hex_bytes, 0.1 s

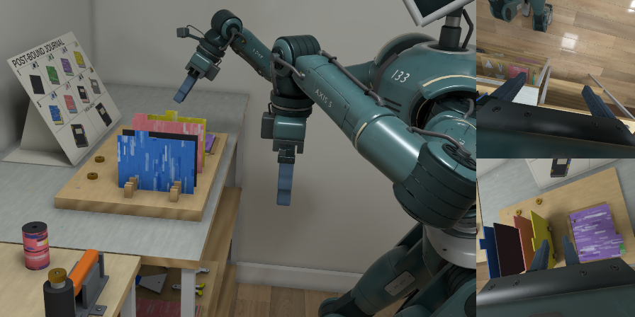R -122 398 1391, -51 86 -7, 10 14 98, 26. L 98 385 871, 1 100 2, -12 2 -99, 110. Base. Camera 586, 2 37 93, 100 -5 0

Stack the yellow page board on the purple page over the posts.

7EC7558377958137BEC29800800800800800800000800800800
